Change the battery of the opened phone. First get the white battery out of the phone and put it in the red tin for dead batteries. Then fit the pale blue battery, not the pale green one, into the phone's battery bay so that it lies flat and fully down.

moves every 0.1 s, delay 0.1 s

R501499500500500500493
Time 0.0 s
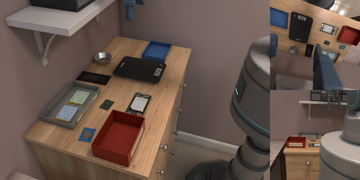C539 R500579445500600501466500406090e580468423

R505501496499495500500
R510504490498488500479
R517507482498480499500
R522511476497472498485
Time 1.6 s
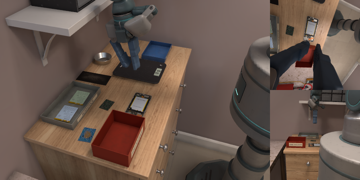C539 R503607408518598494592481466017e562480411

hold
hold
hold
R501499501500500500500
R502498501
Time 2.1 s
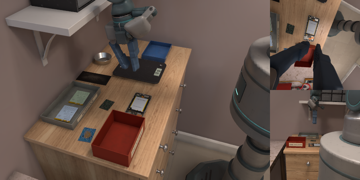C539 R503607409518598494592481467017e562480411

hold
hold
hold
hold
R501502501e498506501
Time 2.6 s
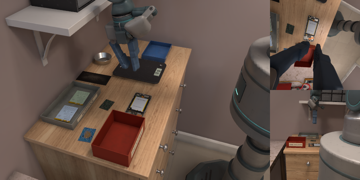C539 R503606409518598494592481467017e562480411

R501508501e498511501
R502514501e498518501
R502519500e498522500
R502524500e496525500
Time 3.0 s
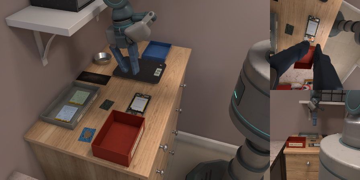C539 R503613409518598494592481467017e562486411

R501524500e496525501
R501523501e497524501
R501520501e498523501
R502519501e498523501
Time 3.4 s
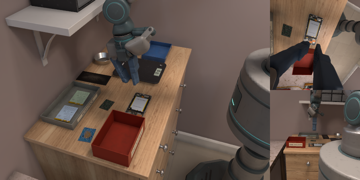C539 R503623409518598494592481467017e561496411

R501519500e498523500
R501518500e499522500
R501518500e499522501
R502520501e498523501
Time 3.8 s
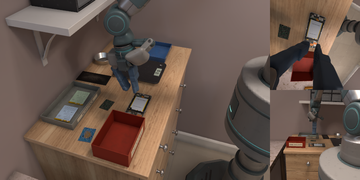C539 R503632409518598494592481467017e562505411

R502520501e498523501
R501519501e499522501
R501519500e499522500
R501520500e498523500
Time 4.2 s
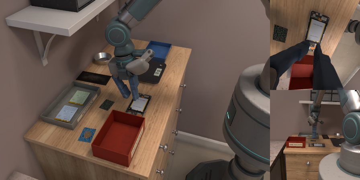C539 R503641409518598494592481467017e562514411

R501518500e499522501
R501513501e501520501
R502506501e501513501
hold
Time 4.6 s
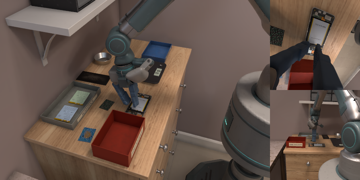C539 R503648409518598494592481467017e562521411

hold
hold
hold
hold
R497506501
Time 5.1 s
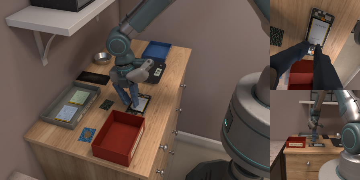C539 R503647409518598494592481467017e562521411

R493512501
R495514501
R499511500
R502508500
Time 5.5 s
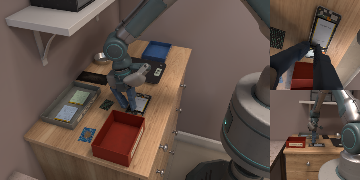C539 R501653409518598494592481467017e559525411

R502506501
R501503501
hold
R501503501500500500489
hold
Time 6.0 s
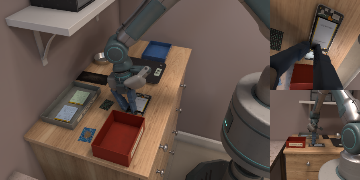C539 R501654409518598494592481467017e558526411

hold
hold
hold
hold
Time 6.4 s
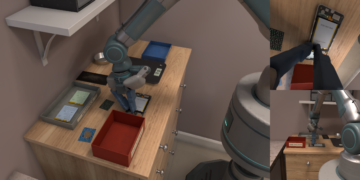C539 R500654409518598494592481467008e558526411

R502503500500500501497
hold
hold
R502503500500500500506
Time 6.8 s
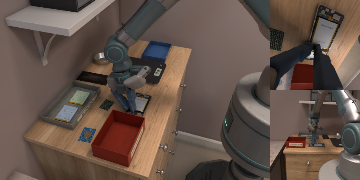C539 R500654409518598494592481467008e558526411

hold
hold
hold
hold
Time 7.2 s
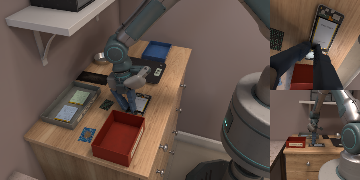C539 R500654409518598494592481467014e558526411

hold
R502504500
hold
R502505500
R502505500499500500492
hold
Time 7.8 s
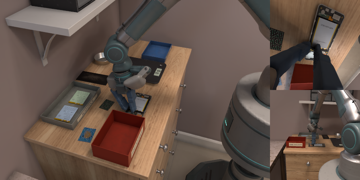C539 R500654409517598494592481467014e558526411

hold
hold
hold
R502505500500500500497
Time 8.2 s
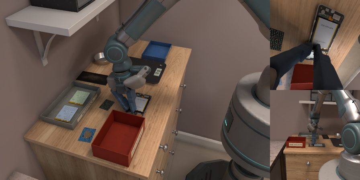C539 R500654409518598493592481467009e558526411

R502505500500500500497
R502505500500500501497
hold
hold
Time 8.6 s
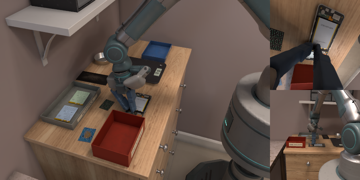C539 R500654409518598494592481466008e558526411

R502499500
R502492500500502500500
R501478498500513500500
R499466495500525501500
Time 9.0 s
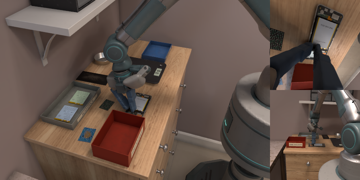C539 R500651408518598492589481459008e560524411

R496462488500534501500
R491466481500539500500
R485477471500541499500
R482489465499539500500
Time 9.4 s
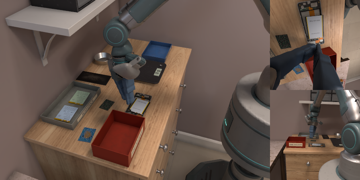C539 R496637400510598485555482418001e566518410

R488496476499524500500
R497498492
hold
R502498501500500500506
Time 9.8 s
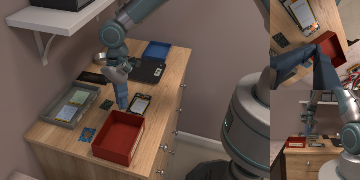C539 R493637394507598482536481409001e566518407

R503501503500494500500
R506505507500486500508
R509509513500477500500
R512511517499469500505
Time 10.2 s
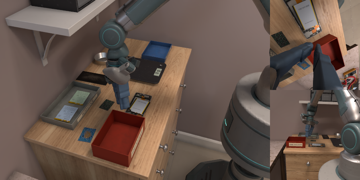C539 R495639397510598484553481417008e565519408

R513513518499466500500
R513514517500467500500
R511511514500473501500
R508507511500480501500
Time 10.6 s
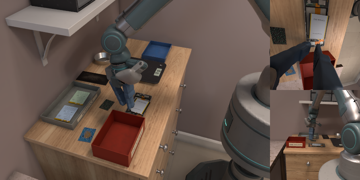C539 R499645404516598490585481450013e562521410

R505503507500489500500
R503500503500496499503
hold
hold
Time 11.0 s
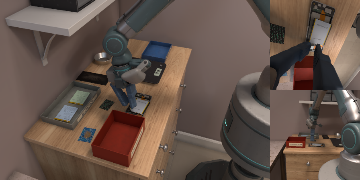C539 R501646405518598492589480459016e562521410

R501499500
hold
hold
R500506500501500501500
R500512501502500502500
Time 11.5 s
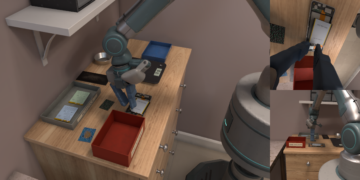C539 R500647405517598492589481459016e561522410

R500513500
R500509500
R501507500500500501500
R501506501
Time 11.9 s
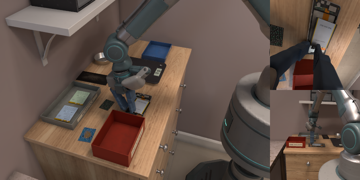C539 R500652405516598493589483459016e559524409

R501504501
hold
R501500500500500500490
hold
hold
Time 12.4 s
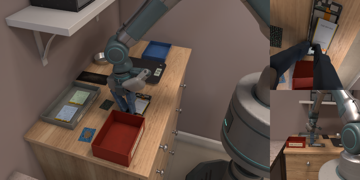C539 R500653405516598494589483459016e559525409

hold
hold
hold
R502500500500500500497
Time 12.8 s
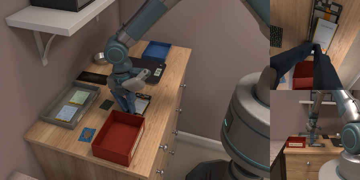C539 R500653405516598494589483459008e559525409

hold
hold
R502496500496500503500
R502491500491500505500
R502486502485500507500
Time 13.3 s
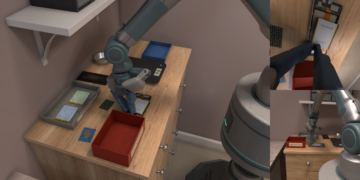C539 R500652405514599490590483459008e561523411

R502483503480500509500
R502482505477501510500
R503482506476501510505
R503486505482500508500
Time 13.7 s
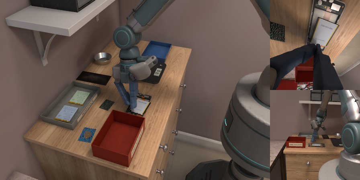C539 R501646406501592462592484464000e566519422

R501492502491500504500
hold
R501499499500500500500
hold
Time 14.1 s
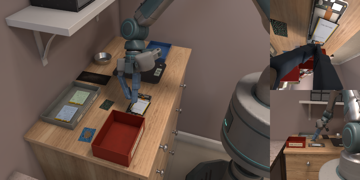C539 R501643407496587450593484466001e567518424

hold
R509501502508500498540
R519503504516501495540
R528505505524501493540
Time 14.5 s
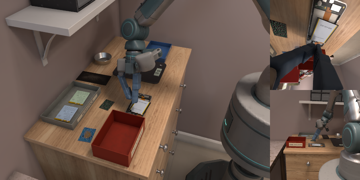C539 R503644408498590457592485465002e569516421

R531506508528501492540
R526505507525501493533
R519503506518501495500
R511501504510500497500
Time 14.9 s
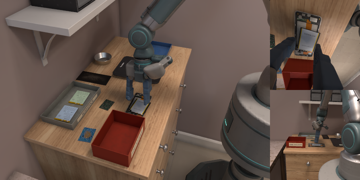C539 R514647410507599491590490458066e573512412

hold
hold
R501498500500500500500
hold
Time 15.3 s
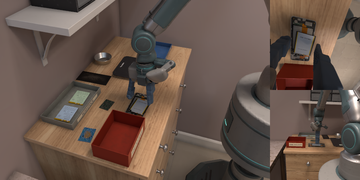C539 R516647411509600497590490457066e574512411

R501500500
R501506501500500501500
R500512501
R500513501
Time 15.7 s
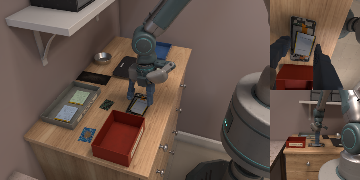C539 R516650411508600497590491457066e572513411

R501511500
R501508500
R501505500
R501502501
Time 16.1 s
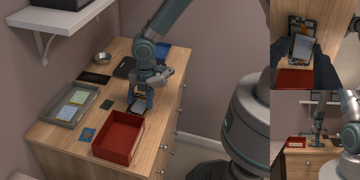C539 R516654411508600497590491457066e569515411

hold
hold
R501499500500500501487
hold
R502499500
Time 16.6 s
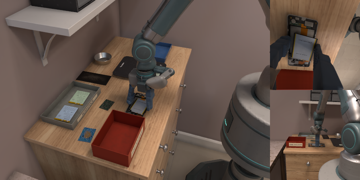C539 R515654411507600497590492457058e570514411

R501501500500500499503
hold
hold
hold
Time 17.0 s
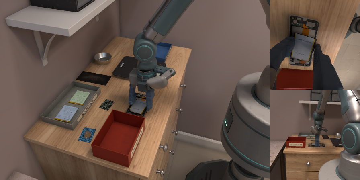C539 R515654411506600497590493457056e570515411

hold
R501491501499504500500
R500483500499509500507
R497481497499521499500
R494486494498534499511
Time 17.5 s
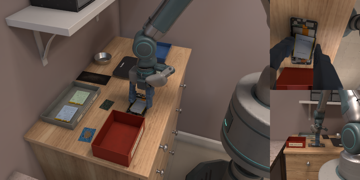C539 R515649411506600495585492448063e573513411

R490491493497543499500
R488495491497547499505
R487497491497549498500
R486498490496549499505
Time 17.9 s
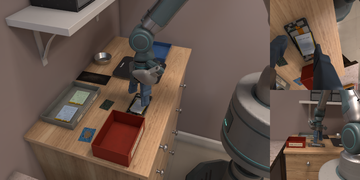C539 R510647407503599488537488408074e572513412

R486497491497547499500
R488497492497543499500
R491498494498535500500
R494498496499525500500
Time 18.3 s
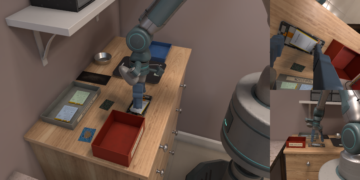C539 R504646404495599484472483406079e572513411

R497498498499513500500
hold
hold
hold
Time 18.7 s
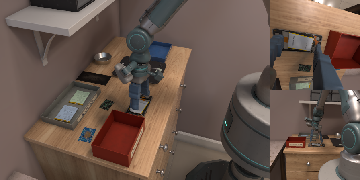C539 R503646403493598484456482412079e572513411

R503506500500499501505
R504513500500498501500
R504515501
R503512501
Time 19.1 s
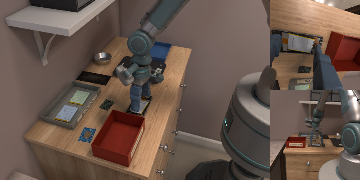C539 R504650403492598484458482411084e570515411

R502509501
R501507500
hold
R501500500
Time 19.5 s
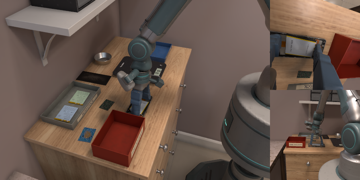C539 R504654403492598484458482411084e568516411

hold
R501499500500500501484
hold
hold
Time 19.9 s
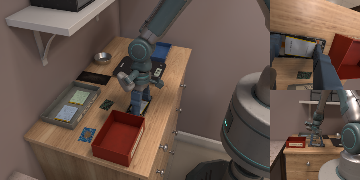C539 R504654403492598484458482411084e568516411

hold
hold
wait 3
R501493501
R501486500
